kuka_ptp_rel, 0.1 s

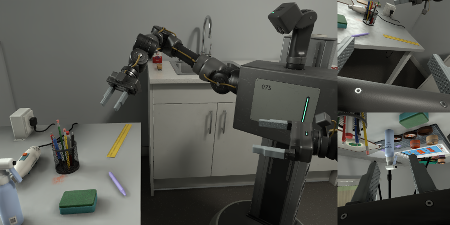R joints -4 113 13 122 -40 -6 -67, 538 -457 229, 79 12 -61, -28 95 -17, 44. L joints 55 41 -39 140 -41 -11 -76, 420 29 226, 24 -97 -7, -95 -25 21, 110. Torso joints 527. Camera 1045 213 528, -72 -58 -37, -63 77 2

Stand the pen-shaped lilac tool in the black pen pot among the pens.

R: PTP_REL {A1 -3.50, A2 0.71, A3 0.88, A4 -2.25, A5 2.37, A6 3.19, A7 -2.91}
L: PTP_REL {A1 -0.05, A2 0.04, A3 0.03, A4 -0.01, A5 0.03, A6 0.06, A7 -0.03}
